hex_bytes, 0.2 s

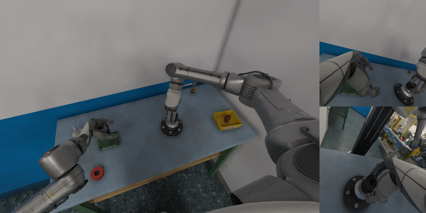R 72 631 499, -1 100 1, -32 0 -95, 57, tips 13 14 134, 26 88 136, 7 87 136, -11 43 71. L -198 537 355, 70 59 41, 50 0 -86, 37, tips 13 -14 134, 17 -87 135, 7 -47 80, -11 -43 71. Base. Head -20 48. Camera 739, 0 75 67, 100 0 0

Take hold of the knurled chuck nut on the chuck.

7FA8037F981180840D8A280D8268008007DA8008007E68008008008007FE8017FB800800800A34800800800800800800800800800800800800800800800800800
